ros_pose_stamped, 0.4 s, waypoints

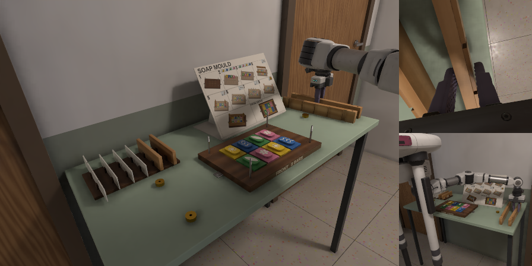R 710 -464 42, -1 -1 -100, -2 -100 1, 25. Base. Camera 169 652 445, 73 -53 -44, -61 -79 -7
pose: {position: {x: 0.7097, y: -0.4644, z: 0.0418}, orientation: {x: 1.000, y: -0.010, z: -0.003, w: 0.007}}
gripper: {position: 0.0245}
base: {forward: 0.0000, left: 0.0000, turn_left: 0.000}

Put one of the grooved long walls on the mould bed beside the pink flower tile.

pose: {position: {x: 0.7097, y: -0.4644, z: 0.0508}, orientation: {x: 1.000, y: -0.010, z: -0.002, w: 0.007}}
gripper: {position: 0.0078}
base: {forward: 0.0002, left: -0.0001, turn_left: 0.000}
